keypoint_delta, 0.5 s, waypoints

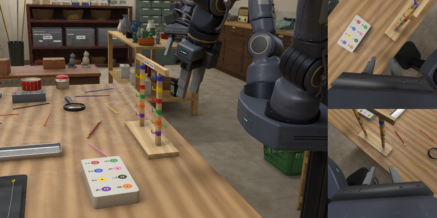R 39 200 1401, -27 81 -52, -88 1 47, 40. L 62 208 881, -17 95 25, 64 -8 76, 40. Base. Camera 434, 1 28 96, 100 -3 0

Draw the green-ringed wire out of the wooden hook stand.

R347564458587489505573489437 L461559525514489520484483558
